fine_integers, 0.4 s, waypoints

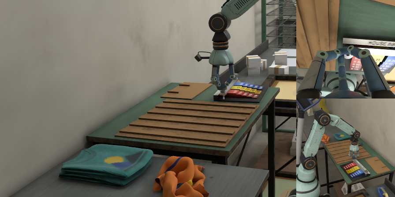R 398 37 62, 0 1 -100, -35 -94 0, 9, tips 0 -12 145, 8 -9 139, -9 -9 138. Base. Camera -210 1828 559, 45 -85 -27, -89 -45 -7
39823,3744,6218,-30850,5625,62,862,0,-1213,14492,806,-894,13938,-911,-893,13828,0,0,0

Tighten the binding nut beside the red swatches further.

39923,3851,6364,-30802,5628,35,0,0,-113,13992,-435,-255,13621,184,-94,13745,4,6,1
